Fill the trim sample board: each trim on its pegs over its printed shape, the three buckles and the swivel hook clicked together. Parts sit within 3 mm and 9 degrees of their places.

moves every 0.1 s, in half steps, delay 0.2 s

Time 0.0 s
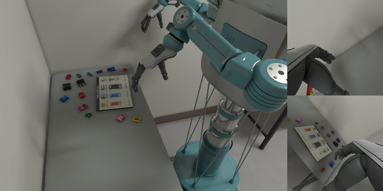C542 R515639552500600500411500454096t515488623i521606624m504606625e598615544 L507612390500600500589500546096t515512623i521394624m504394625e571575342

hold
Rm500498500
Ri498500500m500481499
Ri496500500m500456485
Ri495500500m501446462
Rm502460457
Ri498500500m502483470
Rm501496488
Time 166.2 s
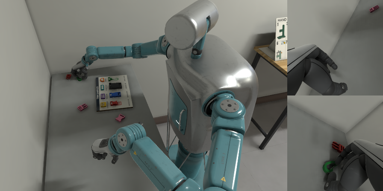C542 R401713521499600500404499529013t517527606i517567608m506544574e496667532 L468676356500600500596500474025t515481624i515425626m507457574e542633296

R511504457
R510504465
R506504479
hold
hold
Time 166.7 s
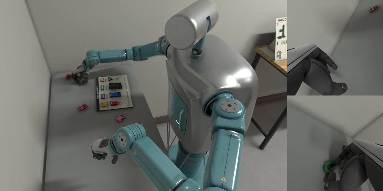C542 R404713510499600500404499529013t517527606i517567608m506544574e496670530 L468676356500600500596500474025t515481624i515425626m507457574e542633296

hold
hold
hold
hold
hold
hold
hold
hold
R500504500
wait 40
Ri500501501
hold
hold
hold
hold
R500502500
R500498500i499501501
R500492500
R500486500
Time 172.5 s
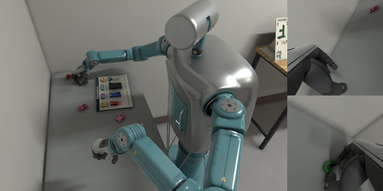C542 R404713510500600500404500529013t517527606i517567608m506544574e496670530 L468676356500600500596500474025t515481624i515425626m507457574e542633296

R500476500500498500500
R497470501500492500500i500499499
R495476502500476500500
R492486504500456500500
R490496503500436500500
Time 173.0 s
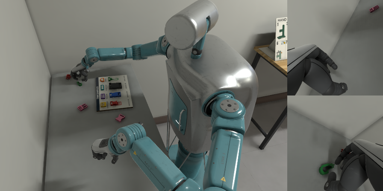C542 R404707510500600500403500524013t517527606i517567608m506544574e496668531 L468676356500600500596500474025t515481624i515425626m507457574e542633296

R486498504500424500500
R485500505500418500500
R485504505500420500500
R488512504500428500500
R491520501500440500500
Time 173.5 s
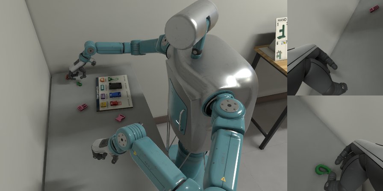C542 R401707511500600500410501456013t517527606i517567608m506544574e492662533 L468676356500600500596500474025t515481624i515425626m507457574e542633296

R494520498500462500500
R496518499500482500500
hold
hold
hold
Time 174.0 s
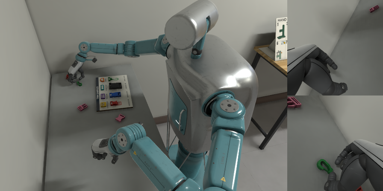C542 R399711511501600500428500431013t517527606i517567608m506544574e485661527 L468676356500600500596500474025t515481624i515425626m507457574e542633296

hold
hold
R499502502
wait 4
R500504500
R500508500
R500510500
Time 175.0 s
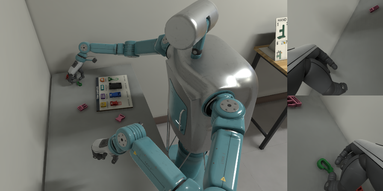C542 R399711511500600500428500431013t517527606i517567608m506544574e485661526 L468676356500600500596500474025t515481624i515425626m507457574e542633296

R500510500
R500510500
R500510500
R500510500
R500510500
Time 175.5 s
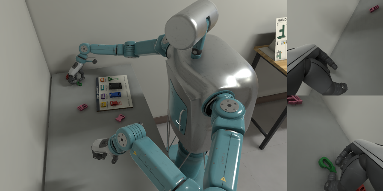C542 R399714512501600500428500431013t517527606i517567608m506544574e485662525 L468676356500600500596500474025t515481624i515425626m507457574e542633296

R500510500
R500508500
R500500500
hold
hold
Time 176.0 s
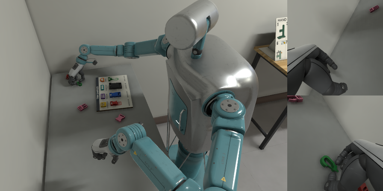C542 R399715511500600500428500431013t517527606i517566607m506544574e484662525 L468676356500600500596500474025t515481624i515425626m507457574e542633296

R502500501i500501501
hold
hold
Rt501505500i501495500
hold
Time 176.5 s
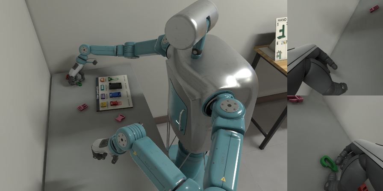C542 R399715512500600500428500431013t517527606i517567608m506544574e485662525 L468676356500600500596500474025t515481624i515425626m507457574e542633296

Ri500495500
Rt500502500i500495500
Ri500495500
Rt500502500i501495500
Rt500501500i500499500
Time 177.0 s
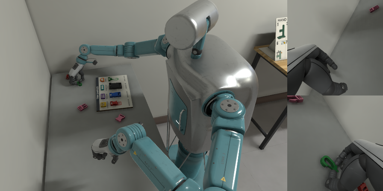C542 R399715511501600500428500431004t518532607i518560608m506544574e485662525 L468676356500600500596500474025t515481624i515425626m507457574e542633296

Rt500501499i500499499m500500499
Rt500503498i500497498m500500497
Rt501504497i501495497
R500496500m500500497
R500486500t500505498i501494498m500500497
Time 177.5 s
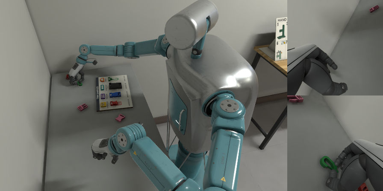C542 R399715512501600500428500431002t518533606i518558607m506544572e485662525 L468676356500600500596500474025t515481624i515425626m507457574e542633296

R500472500m500500497
R504460501499498502500m500500497
R518460502499490502500m500500497
R547472506500476500500
R581486512500460500500i501494497m500500497
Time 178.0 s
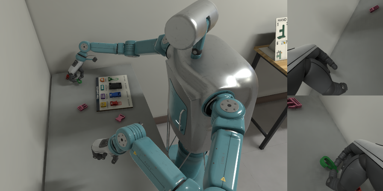C542 R401708512500600500430500429002t518534606i518558608m506544567e486660528 L468676356500600500596500474025t515481624i515425626m507457574e542633296

R613496517500444500500
R635500521501432498500
R643500521499428497500m500501498
R639500520499428497500
R634502518499432497500
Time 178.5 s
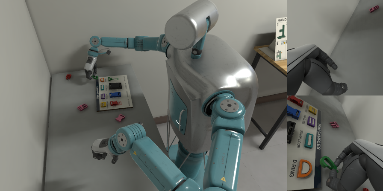C542 R426706516499600501467501406002t518534606i518558608m507544564e500659541 L468676356500600501596500474025t515481624i515425626m507457574e542633296

R614504515499442497500e552454538
R577510510499460497500
R542518507499478497500
R518520502
R506516500500498500500
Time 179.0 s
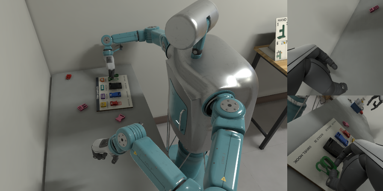C542 R454707519500600500515500401002t518534606i518558608m507545563e515649552 L468676356500600500596500474025t515481624i515425626m507457574e542633296

hold
hold
hold
R500502500
R498506499500504500500
R498508499500506500500
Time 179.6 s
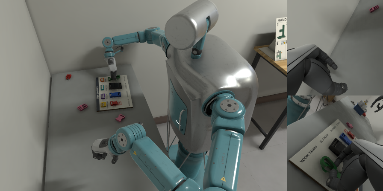C542 R456710519500600500517500402002t518534606i518558608m507545563e516650552 L468676356500600500596500474025t515481624i515425626m507457574e542633296

R500508500
R500508500
R500508500
R500508500
R500508500
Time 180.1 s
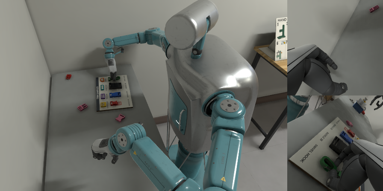C542 R455712519500600500515500401002t518534606i518558608m507545563e516652552 L468676356500600500596500474025t515481624i515425626m507457574e542633296

R500508500
R500500500
hold
hold
hold
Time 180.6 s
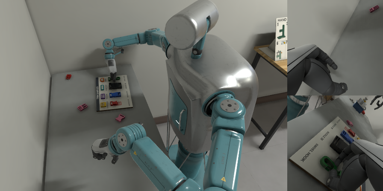C542 R455713519500600500515500401002t518534606i518558608m507545563e516652551 L468676356500600500596500474025t515481624i515425626m507457574e542633296

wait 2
R499500502500498500500
hold
R500500500500498500500
R498500499
R496500499
R494500498t501504498i501494496
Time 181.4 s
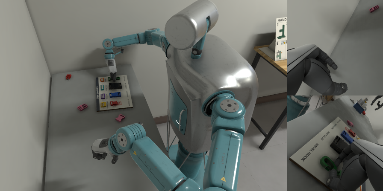C542 R455713519500600500516500401002t518534606i518558608m507545563e516652551 L468676356500600500596500474025t515481624i515425626m507457574e542633296

R494500498
R492500499
R492500499
R492500499
hold
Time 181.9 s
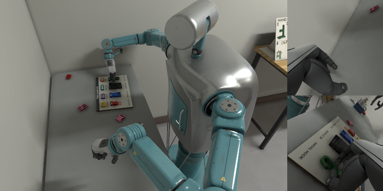C542 R454713519500600500516500401003t518534606i518557608m507545563e515653550 L468676356500600500596500474025t515481624i515425626m507457574e542633296

hold
hold
R500498500t500502499i501497498
Rt501500500i500499500
Rt500499500i500501500
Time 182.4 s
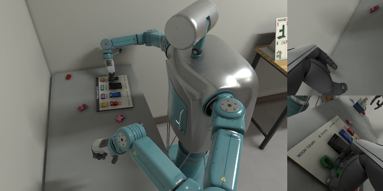C542 R453713519500600500516500401003t518534606i518557608m507545563e514653550 L468676356500600500596500474025t515481624i515425626m507457574e542633296

Rt500498500i500502500
Rt500497500i500502500
R500496500t500497500i500503500
R500474500t499497500i499505500m500499504
R500452500m500498507
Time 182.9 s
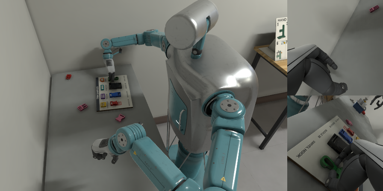C542 R453712519500600500516500401007t519531606i518560608m507545563e514653550 L468676356500600500596500474025t515481624i515425626m507457574e542633296

R500440500m500499508
R501442498m500500506
R500464500m500501504
R500488500m500500503
hold
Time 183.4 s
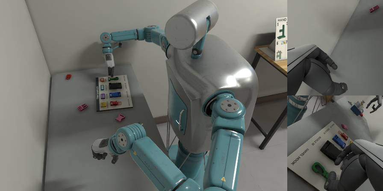C542 R453700519500600500516500401010t518529606i517565608m507543572e514647552 L468676356500600500596500474025t515481624i515425626m507457574e542633296

R500500500
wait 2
Rt500498505i499504506
Rt500487514i497517515
Rt501474517i498531516
Rt499468511i500533507
